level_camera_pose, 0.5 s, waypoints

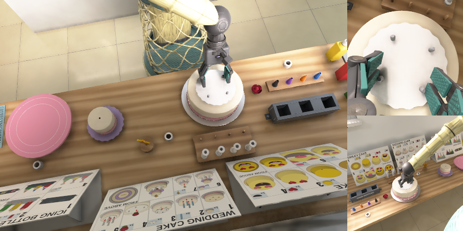R 116 790 425, 6 92 -40, -99 -1 -16, 82. Base. Camera 915, -5 94 33, 100 6 0
R529697356506592460401499484082 B500500500

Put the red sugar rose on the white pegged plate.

R529694357506592460402499482096
